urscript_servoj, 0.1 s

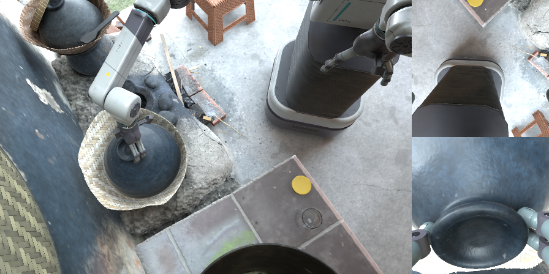R joints -50 103 64 66 -88 63 117, 689 -670 669, 26 -15 -96, 61 79 4, 79, tips 0 -50 145, 12 43 147, -12 49 147. L joints 137 14 -81 105 -67 97 4, 411 -58 906, 0 0 -100, 0 -100 0, 126, tips 0 75 145, 12 -74 147, -12 -74 147. Torso joints 42. Camera 883 -289 1557, -30 -15 -94, -25 97 -7
servoj([-0.8702, 1.7951, 1.1084, 1.1468, -1.5272, 1.0950, 2.0475]) # right
rq_move(96) # right
set_thumb([0.000, -0.050, 0.145]) # right
set_index([0.012, 0.043, 0.147]) # right
set_middle([-0.012, 0.049, 0.147]) # right
servoj([2.3942, 0.2440, -1.4182, 1.8371, -1.1667, 1.6979, 0.0765]) # left
rq_move(0) # left
set_thumb([0.000, 0.075, 0.145]) # left
set_index([0.012, -0.074, 0.147]) # left
set_middle([-0.012, -0.074, 0.147]) # left
set_torso([0.042])

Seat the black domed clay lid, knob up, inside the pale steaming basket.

servoj([-0.8165, 1.8028, 1.0187, 1.1486, -1.5014, 1.0634, 2.0491]) # right
rq_move(126) # right
set_thumb([0.000, -0.024, 0.143]) # right
set_index([0.012, 0.025, 0.144]) # right
set_middle([-0.012, 0.022, 0.144]) # right
servoj([2.3937, 0.2453, -1.4180, 1.8385, -1.1667, 1.6977, 0.0767]) # left
